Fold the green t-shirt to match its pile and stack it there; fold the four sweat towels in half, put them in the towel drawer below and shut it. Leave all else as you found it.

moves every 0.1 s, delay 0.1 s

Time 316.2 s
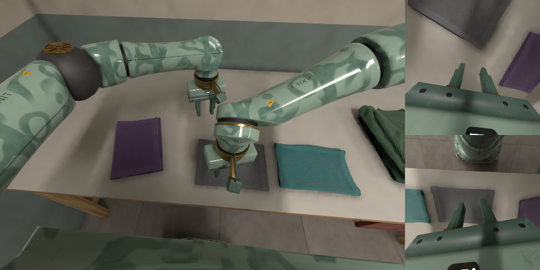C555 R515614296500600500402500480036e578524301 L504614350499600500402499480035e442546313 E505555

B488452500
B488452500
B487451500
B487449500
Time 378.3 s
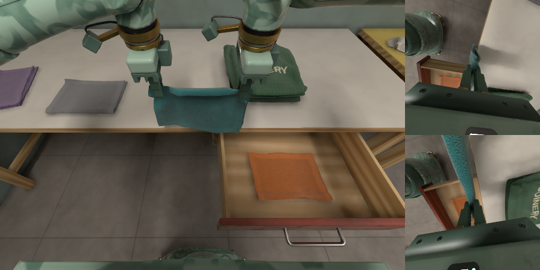C555 R524572331500600508500492600009e586511296 L475572331501600509499491600008e404532299 E500555

B500436500
B500436500
B500436501
B499438501
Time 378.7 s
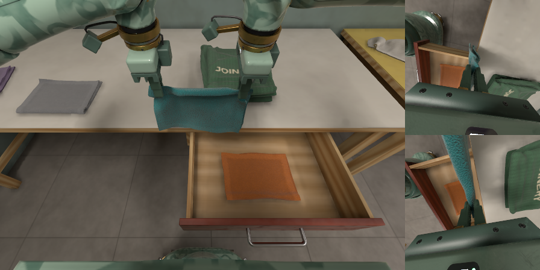C555 R524572331500600508500492600009e586511296 L475572331501600509499491600008e404532299 E500555

B499441500
B500444500
B500447501
B500452501
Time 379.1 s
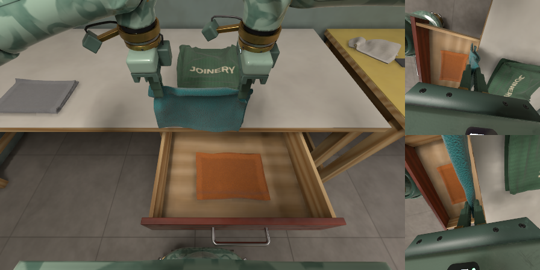C555 R524572331500600508500492600009e586511296 L474572331501600509499491600008e404532299 E500555

B500457500
B500464500
B500470500
B500477500
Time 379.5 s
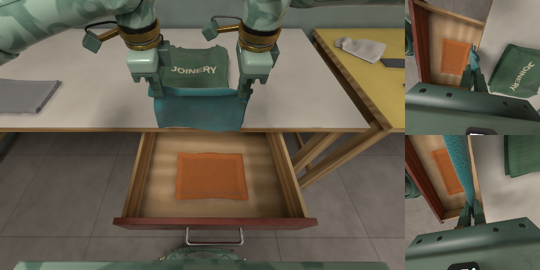C555 R524572331500600508500492600009e589511296 L474572331500600509499491600008e407532299 E500555

B500484500
B500492500
hold
hold
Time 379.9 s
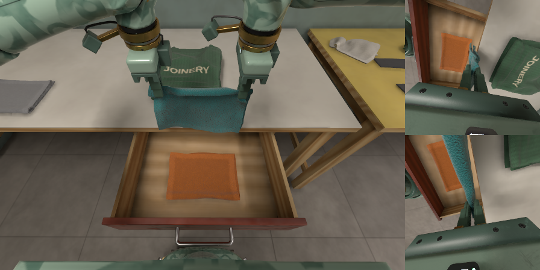C555 R524572331500600508500492600009e589511296 L474572331500600509499491600008e407532299 E500555

hold
hold
hold
hold
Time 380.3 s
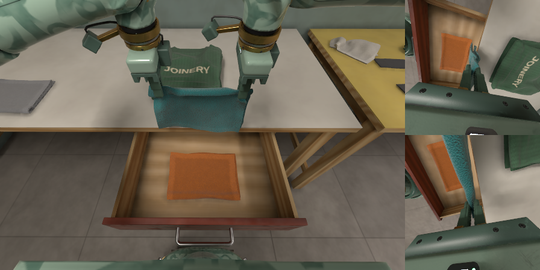C555 R524572331500600508500492600009e589511296 L475572331501600509499491600008e407532299 E500555

hold
hold
hold
hold
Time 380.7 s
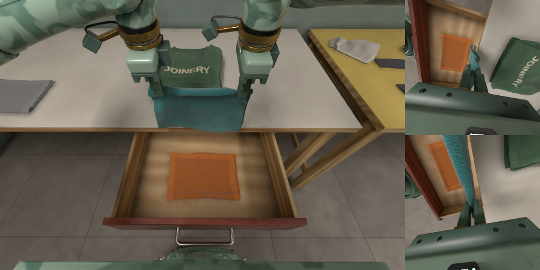C555 R524572331500600508500492600009e589511296 L475572331501600509499491600008e407532299 E500555

hold
hold
hold
hold
R502507498 L502507498
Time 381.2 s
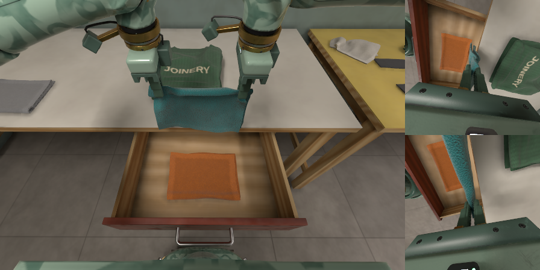C555 R524572331500600508500492600009e590511296 L475572331501600509499491600008e407532299 E500555

R504515496 L504516497
R505524496 L504524497500501501500
R505529496 L503530497
R503532498 L502533498500501500500
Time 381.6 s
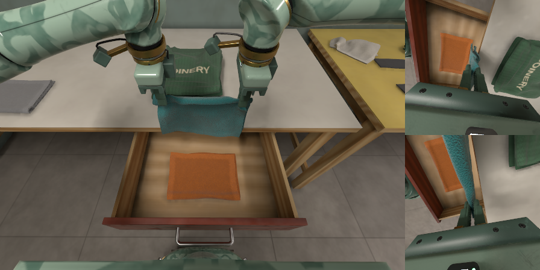C555 R525579330500600508500492600009e591514297 L476579330500600509500491600008e408536300 E500555

R501533500 L500533500
R500533502501500500500 L499533502
R500532505 L499533505e502527497
R501531509 L499531509e505526497
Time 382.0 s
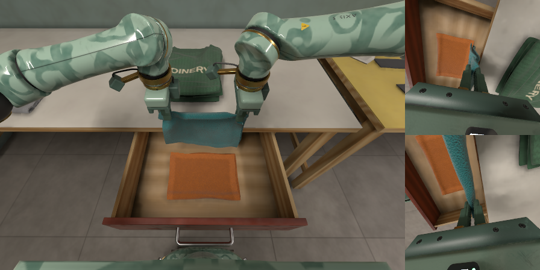C555 R526595330500600509500491600009e591522299 L477595330501600508500492600008e408547299 E500555

R501531513 L499531513501500501500e506524497
R501531512 L499531512
R500532506 L499532507
R500530498499500500500 L499530499499500500500
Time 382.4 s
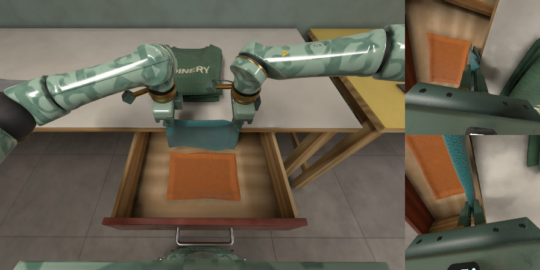C555 R526609334500600509500491600009e589530301 L477609335500600509500491600008e411557298 E500555

R501527491498500500500 L498527490498500500500
R501524480498500500500 L499524480497500500500
R500522472497500500500 L499523472497500500500
R500522471496500500500 L499522471496500501500
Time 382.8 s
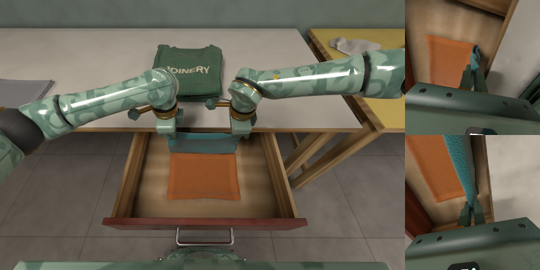C555 R526621329500600505500495600009e588538301 L477621329501600505500495600008e411565295 E500555

R501523472495500499500 L498523472495500501500
R501523474495500499500 L499523474495500500500
R500523474495500500500 L499523474495500500500
R500523474495500500500 L498523474494500500500
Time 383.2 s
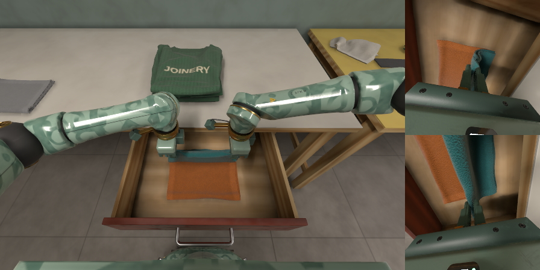C555 R526631317500600498500502600008e589544301 L477631317501600499501501600008e409570291 E500555

R501523474495501500500 L499524474494500500500
R501523474495501500500 L499524474495500501500
R501523474495500500500 L499523474495500501500
R500523474495500500500 L499523475495500500500
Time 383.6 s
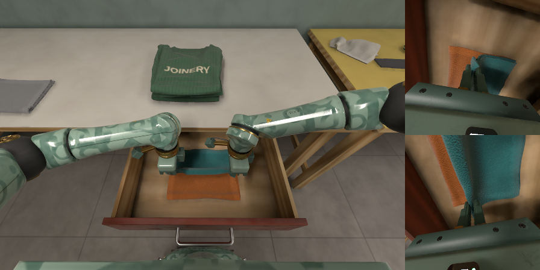C555 R526640308500600492501508600008e589552300 L477640308500600492501508600008e408576287 E500555

R500522476495500499500 L498523476496500500500
R501518481496500499500 L498519481497500500500e500513489
R501513486 L499513486497500501500e501510492
R501506493499500500500 L499506493
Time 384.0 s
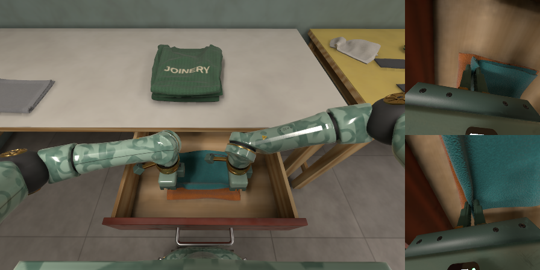C555 R526650297500599485501515599008e588559298 L477650297501599485501515599008e408582283 E500555

R500501497
L499499500500500500500
hold
R501499500500500500540 L499499500500500500540
R501499498500500500540 L499499498500500500540
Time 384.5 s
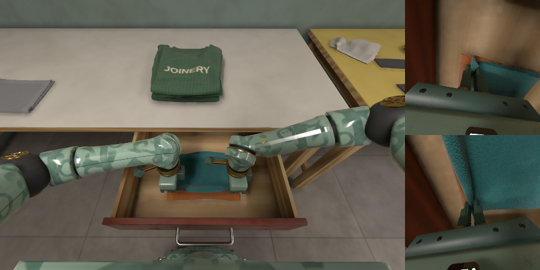C555 R526651296500599485501515599008e588560298 L477651296500599485501515599008e408584282 E500555

R500499497500500500521 L500499496500500500532
R500499495 L500499495
R500498493 L500498494
R500498493 L500498493
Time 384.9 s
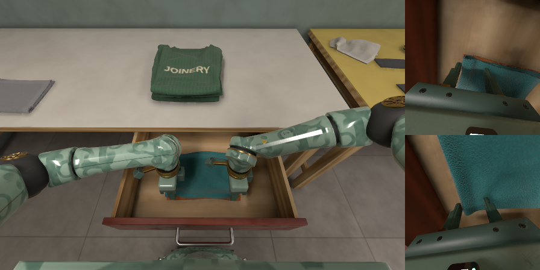C555 R526651295500599485501515599050e588560298 L476651295500599485501515599050e407584281 E500555

R500498493 L500499493
R500499494 L500499495
R500499496 L500499496
hold
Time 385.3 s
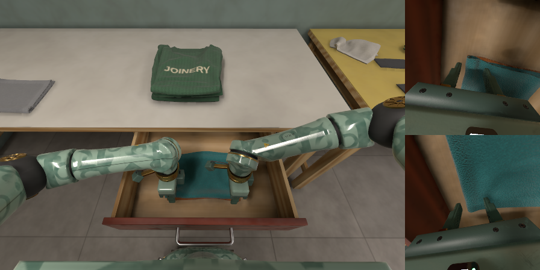C555 R526650292500599485501515599050e589560297 L476651292500599485501515599050e407584281 E500555

hold
R500500500
hold
R500498500500500500496 L500498500500500500496
R501489500 L499488500
R501477500502500500500 L499477500502500500500
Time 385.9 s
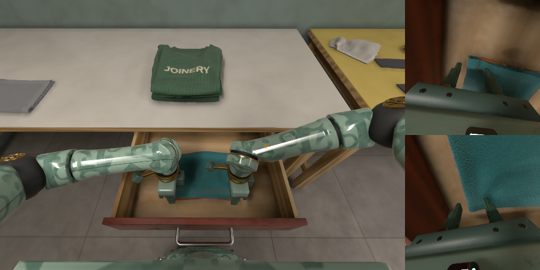C555 R526650292500599485501515599046e589560297 L476650292500599485501515599047e406584281 E500555

R501465501503500500500 L499466501503500500500
R501458503504500500500 L498458503504500500500
R501455508504500500500 L499454508504500500500
R501455514505500499500 L500454513504500500500
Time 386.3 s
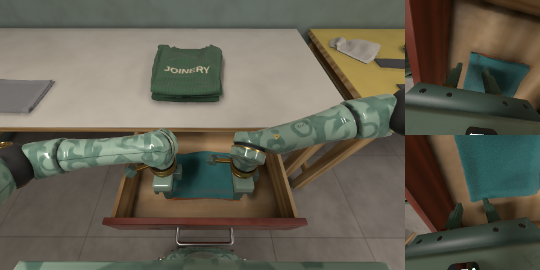C555 R526639292499599488501512599046e592551298 L476639292500599488501512599046e403576285 E500555

R500456518505500499500 L501456518505500500500
R500459521504500500500 L501458522505500500500
R500461525504500500500 L501460525504500500500
R500462528504500500500 L501461528503500500500e504475511
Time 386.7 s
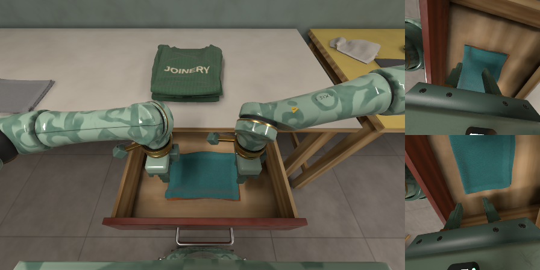C555 R527617300500600496501504600046e595538299 L475617300501600497501503600046e403563291 E500555

R500463532504500500500 L500463532503500500500e505477510
R500466535503500500500 L500466536504500500500e506478509
R500470538503500500500 L501470538504500500500e508481508
R500475540504500499500 L500475540504500500500e510485508
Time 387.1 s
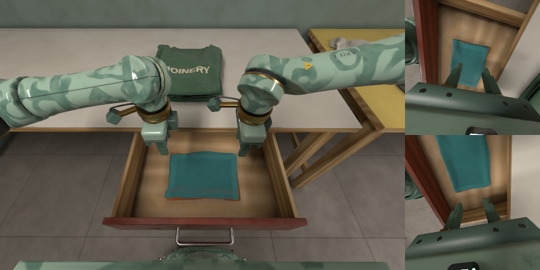C555 R527601314500600502501498600046e595527298 L476601314500600502501498600046e404553296 E500555

R500480541 L500480541503499500500e511490507
R500485542503500500500 L500485542503500500500e513494507
R500488544 L500487544503500500500e516496507
R500491544503500500500 L500490544503500500500
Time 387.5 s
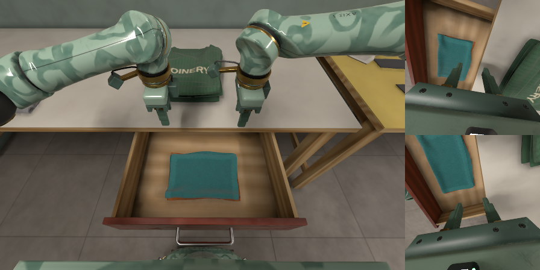C555 R527592332500600506501494600046e591522299 L476592332500600506501494600046e409548299 E500555

R500494536 L500494536
R500497525 L499498525502500500500
R501499513 L500499513
hold
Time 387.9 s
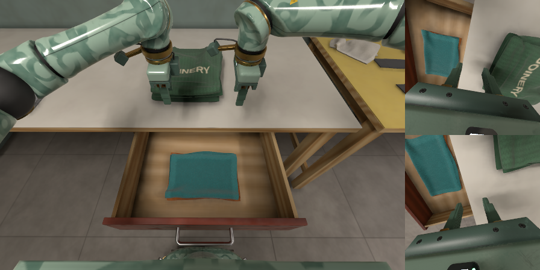C555 R527589348500600508501492600046e584522301 L476589348500600508501492600046e416547302 E500555

R500500499501500500500
hold
hold
hold
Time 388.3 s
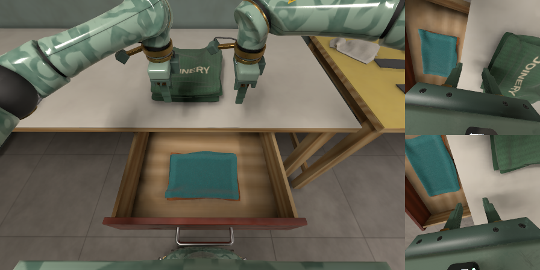C555 R527590349500600508501491600046e584522302 L476590349500600509501491600046e417547302 E500555

B500501500
B500505500
B500510500
B500515500
B500520500
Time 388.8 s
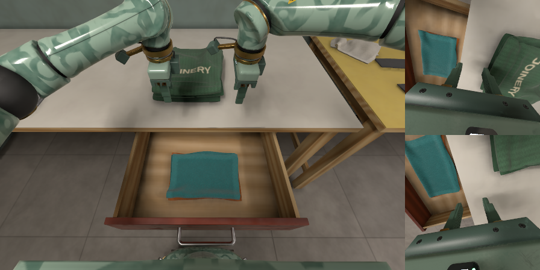C555 R527590349500600509501491600046e583522302 L476590349500600509501491600046e416547302 E500555

B500525500
B500530499
B500535499
B500539500
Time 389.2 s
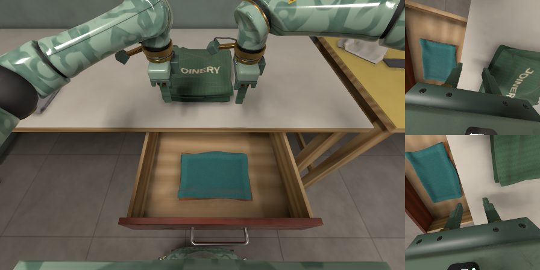C555 R527590349500600509501491600046e584522302 L476590349500600509501491600046e417547302 E500555

B500543500
B500547500
B500551500
B500554499
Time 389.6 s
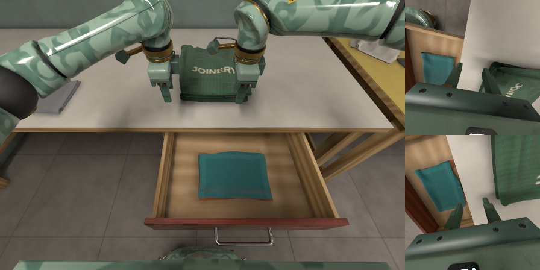C555 R527590349500600509501491600046e584522302 L476590349500600509501491600046e417547302 E500555

B500557499
B499560500
B499563500
B500564499
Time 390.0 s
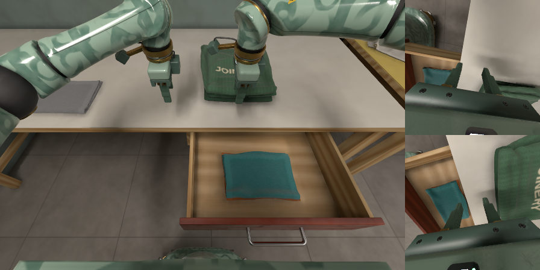C555 R527590349500600509501491600046e584522302 L476590349500600509501491600046e417547302 E500555

B500566499
L500500500 B500567500
B500568500
B500568500
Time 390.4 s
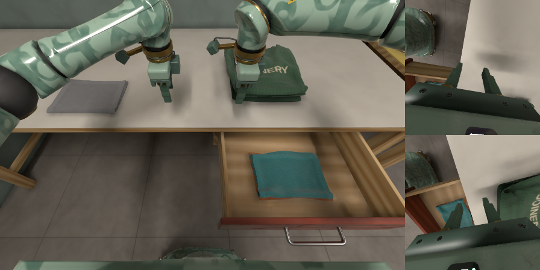C555 R527590349500600509501491600046e580522302 L476590349500600509501491600046e413547302 E500555

B500568499
B500568499
B500567499
B500566500
